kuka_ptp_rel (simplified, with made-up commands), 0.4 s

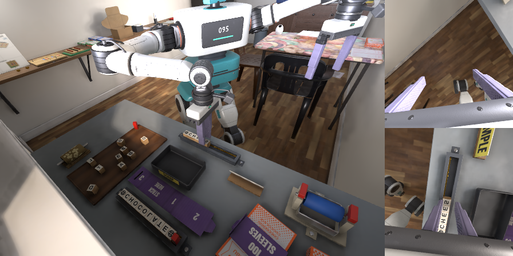R joints 98 52 -102 108 -87 83 22, 442 -240 59, 0 0 -100, 54 -84 0, 32. L joints 118 42 -102 90 -69 97 -133, 482 230 228, 0 0 -100, 0 -100 0, 128. Torso joints 285. Camera 873 -435 526, -71 25 -66, 39 92 -8

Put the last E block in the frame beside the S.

R: PTP_REL {A1 3.43, A2 14.70, A3 2.56, A4 3.07, A5 1.26, A6 6.61, A7 -31.70}
R: GRIP(35.8)
L: PTP_REL {A1 -0.03, A2 0.03, A3 -0.01, A4 -0.06, A5 -0.01, A6 -0.01, A7 -0.08}
